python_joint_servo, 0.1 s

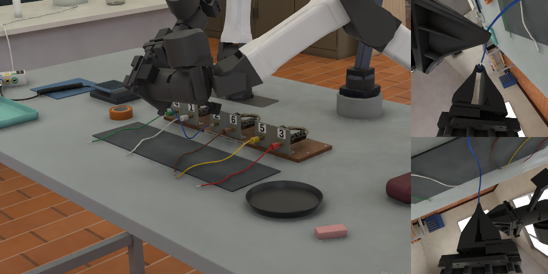R joints 18 -13 138 1 96 22, 411 -186 914, 80 15 -58, -1 97 24, 0. L joints 37 56 65 -22 36 43, 466 -197 946, -2 -100 -9, 64 6 -76, 11. Camera 1302 758 1293, -68 -65 -33, -68 73 -4
right.servo_j([0.322, -0.232, 2.412, 0.018, 1.682, 0.379])
right.gripper.move(0.000)
left.servo_j([0.641, 0.971, 1.135, -0.382, 0.630, 0.749])
left.gripper.move(0.011)

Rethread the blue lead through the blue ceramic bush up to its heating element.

left.gripper.move(0.007)
